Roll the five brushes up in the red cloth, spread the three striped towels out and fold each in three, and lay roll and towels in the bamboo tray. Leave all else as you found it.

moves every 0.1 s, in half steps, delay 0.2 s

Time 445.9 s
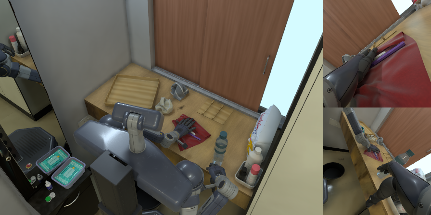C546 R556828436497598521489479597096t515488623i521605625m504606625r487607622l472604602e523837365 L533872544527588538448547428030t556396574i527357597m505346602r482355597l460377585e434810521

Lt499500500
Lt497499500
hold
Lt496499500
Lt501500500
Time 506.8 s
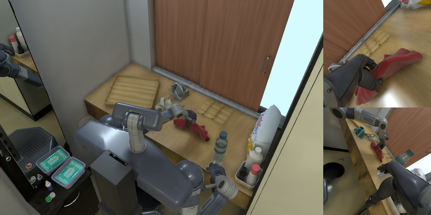C546 R556828436497598521489479597096t515488623i521605625m504606625r487607622l472604602e522837365 L538850546500600500430501429019t515472624i521438625m504438625r488442621l473442609e449826506

L495480494
L493482495500502500500
L495482494
L495480494
L495480494500502500500
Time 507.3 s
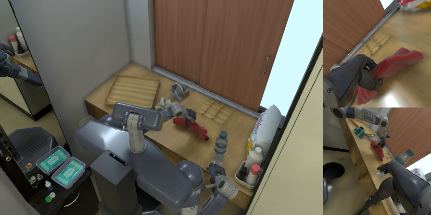C546 R556828436497598521489479597096t515488623i521605625m504606625r487607622l472604602e522837365 L537845545500600500428501430019t515472624i521438625m504438625r488442621l473442609e449825506

L495482494
L493482493
L493480493500502500500
L495480494
L496482496e498492510
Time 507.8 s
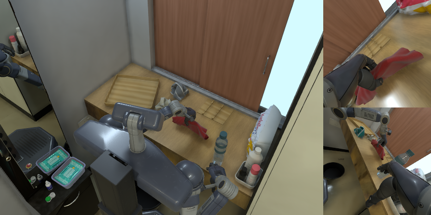C546 R556828436497598521489479597096t515488623i521605625m504606625r487607622l472604602e522837365 L536841543500600501427501431019t515472624i521438625m504438625r488442621l473442609e449824507

L497490497
L496496498
hold
hold
hold
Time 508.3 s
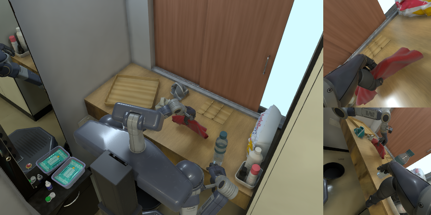C546 R556828436497598521489479597096t515488623i521605625m504606625r487607622l472604602e522837365 L536838543500600501427501431019t515472624i521438625m504438625r488442621l473442609e448823508

hold
hold
hold
hold
hold
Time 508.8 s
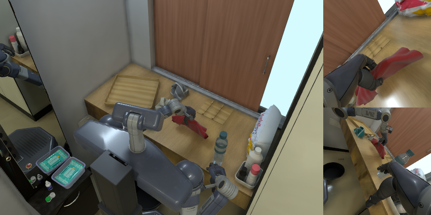C546 R556828436497598521489479597096t515488623i521605625m504606625r487607622l472604602e522837365 L536839542500600500427501431019t515472624i521438625m504438625r488442621l473442609e448823508

hold
L499498499
hold
hold
hold
hold
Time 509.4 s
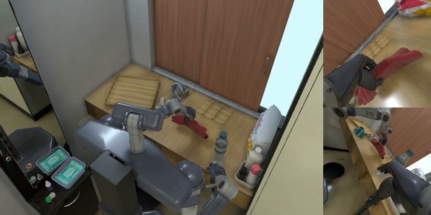C546 R556828436497598521489479597096t515488623i521605625m504606625r487607622l472604602e522837365 L536839542500600500427501431019t515472624i521438625m504438625r488442621l473442609e448823508

hold
hold
hold
hold
hold
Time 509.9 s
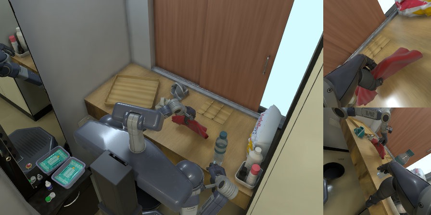C546 R556828436497598521489479597096t515488623i521605625m504606625r487607622l472604602e522837365 L536839542500600500427501431019t515472624i521438625m504438625r488442621l473442609e448823508

hold
hold
hold
hold
hold
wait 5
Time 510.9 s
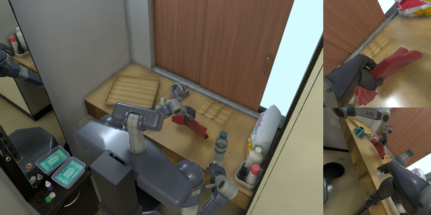C546 R556828436497598521489479597096t515488623i521605625m504606625r487607622l472604602e522837365 L536839542500600500427501431019t515472624i521438625m504438625r488442621l473442609e448823508

hold
hold
hold
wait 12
L496504496497504503500
L496512493494506508500
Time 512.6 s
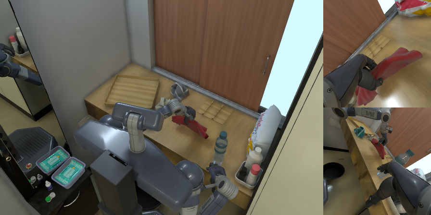C546 R556828436497598521489479597096t515488623i521605625m504606625r487607622l472604602e522837365 L536839542500600500427501431019t515472624i521438625m504438625r488442621l473442609e448823508

L493514493491506511500
L495512491491506511500
L493514493492506510500
L495514491492506510500
L495514491492506510500
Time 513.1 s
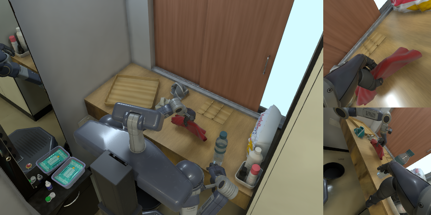C546 R556828436497598521489479597096t515488623i521605625m504606625r487607622l472604602e522837365 L535842541493600495424491435019t515472624i521438625m504438625r488442621l473442609e450822510

L495514491492508510500
L493514493491506511500
L493514493491506511500
L493514493492506510500
L495514491492506510500
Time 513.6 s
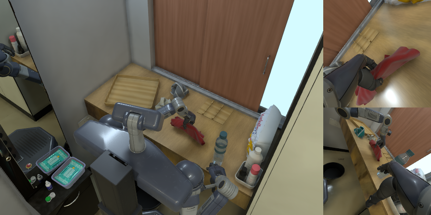C546 R556828436497598521489479597096t515488623i521605625m504606625r487607622l472604602e522837365 L533846538483598488422479441019t515472624i521438625m504438625r488442621l473442609e452820511

L495514491492506510500
L496514493492506510500
L497512497494506508500
L500508500494504508500
L500508500497502508500
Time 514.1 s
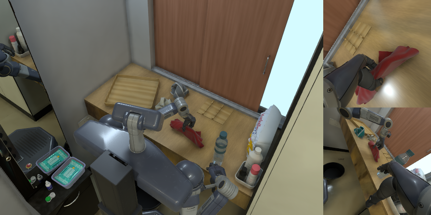C546 R556828436497598521489479597096t515488623i521605625m504606625r487607622l472604602e522837365 L531851536472594481421466449019t515472624i521438625m504438625r488442621l473442609e455818512

L500508500497502508500
L500510500495502507500
L501508501495502507500
L500508503495502507500
L499510501495502507500
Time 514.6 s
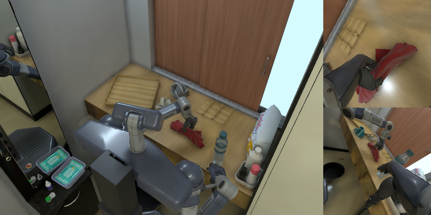C546 R556828436497598521489479597096t515488623i521605625m504606625r487607622l472604602e522837365 L532854536464591478423458452018t515472624i521440625m504438625r488442621l473442609e459815513

L499508499i500497501
hold
hold
hold
hold
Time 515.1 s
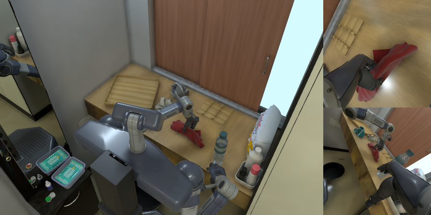C546 R556828436497598521489479597096t515488623i521605625m504606625r487607622l472604602e522837365 L532854537461589476424454454016t515472624i520443624m504438625r488442621l473442609e461814513

hold
hold
hold
hold
hold
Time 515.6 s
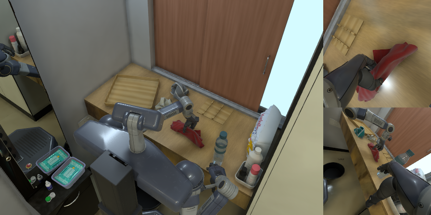C546 R556828436497598521489479597096t515488623i521605625m504606625r487607622l472604602e522837365 L532854537461589476424454454016t515472624i520443624m504438625r488442621l473442609e461814513

hold
hold
hold
hold
hold
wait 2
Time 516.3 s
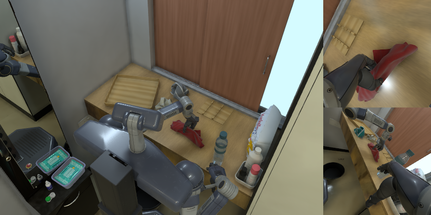C546 R556828436497598521489479597096t515488623i521605625m504606625r487607622l472604602e522837365 L532854537461589476424454454016t515472624i520443624m504438625r488442621l473442609e461814513

hold
hold
hold
hold
hold
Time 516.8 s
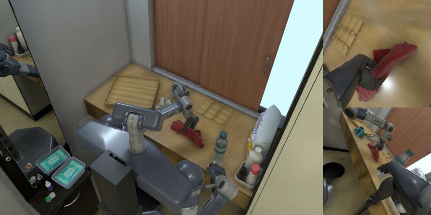C546 R556828436497598521489479597096t515488623i521605625m504606625r487607622l472604602e522837365 L532854537461589476424454454016t515472624i520443624m504438625r488442621l473442609e461814513

hold
hold
hold
hold
hold
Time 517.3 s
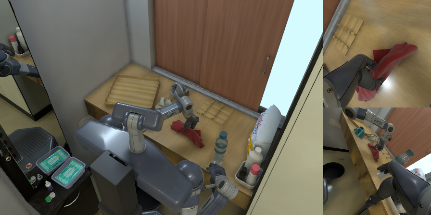C546 R556828436497598521489479597096t515488623i521605625m504606625r487607622l472604602e522837365 L532854537461589476424454454016t515472624i520443624m504438625r488442621l473442609e461814513

hold
hold
hold
hold
hold
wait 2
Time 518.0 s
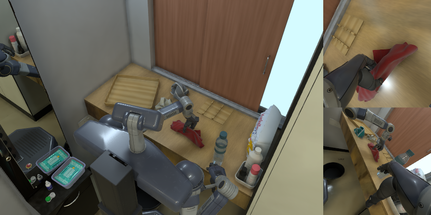C546 R556828436497598521489479597096t515488623i521605625m504606625r487607622l472604602e522837365 L532854537461589476424454454016t515472624i520443624m504438625r488442621l473442609e461814513

hold
hold
hold
hold
hold
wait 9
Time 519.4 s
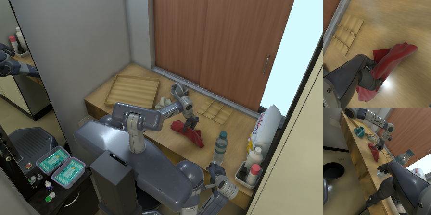C546 R556828436497598521489479597096t515488623i521605625m504606625r487607622l472604602e522837365 L532854537461589476424454454016t515472624i520443624m504438625r488442621l473442609e461814513

hold
L496502498r500498500l500499500
L496496498501500499500t500501500i501492501m500497500r500495500l500494500
L496494501505500493500t500509501i501483502m500488501r500485500l498484500
L496496501506500489500t500502500i500492501m500495501r500492500l500490500
L497494500509500486500t500509500i500488500m500490500r500490500l500487500
L496492498511500485500t500501500i500498500m500499500r500498500l501497500
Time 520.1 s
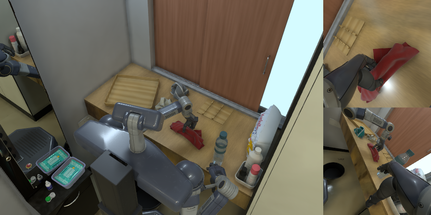C546 R556828436497598521489479597096t515488623i521605625m504606625r487607622l472604602e522837365 L532854537464590478422457453029t515476625i521432626m504431625r488432622l472431610e459815513

L496490496511498482500t500510500i500490500m500490500r500490500l500490500
L494488497511496482500t500502500i500498500m500498500r500497500l500498499e467522490
L494480497512496481500t500510500i500490500m500490500r500489500l500490499e468520491
L493472495512494481500t500512500i500489500m500489500r500488500l500488499
L492466494512494481500i500489500m500489500
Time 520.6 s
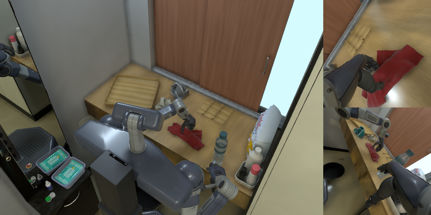C546 R556828436497598521489479597096t515488623i521605625m504606625r487607622l472604602e523837365 L532851537481597488418478448046t515483625i521423626m504423625r488422622l472421609e450822510

L489462491511492482500t500501500i500500499m500499500r500499500l500501500
L485460489511490482500t500500499i500500499m500500499r500501500l501502500
L481462488514488482500t500496500i500503500m500504500r500504500l500503500
L475478487515488484500t500495500i500505501m500505500r500505500l500504500
L471492486513490485500
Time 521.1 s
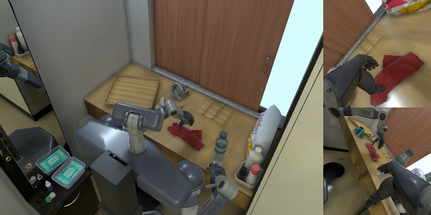C546 R556828436497598521489479597096t515488623i521605625m504606625r487607622l472604602e523837365 L529840535499600500421499439061t515491624i521415625m504415625r488414622l473413609e443828504

L471498486512492486500t500499500i500501500m499500500r500504500l500504500
L472498484512492486500t500493499i500503499m500501499
L474498486513490485500t500499500m500501500
L472498487513490485500t500492500i500506500m500504500
L471500486515492487500t500502500i500499500m500501500
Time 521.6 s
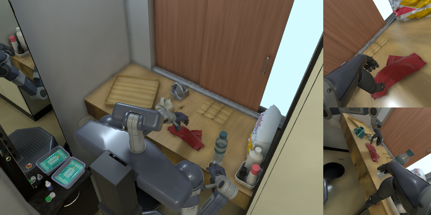C546 R556828436497598521489479597096t515488623i521605625m504606625r487607622l472604602e523837365 L522839532513598513428518433049t515484624i521421625m504419625r488420622l472418609e435837489

L471498486515492487500
L474498486513492485500i500497500
L475498487512492486500
L483498491507494493500
hold
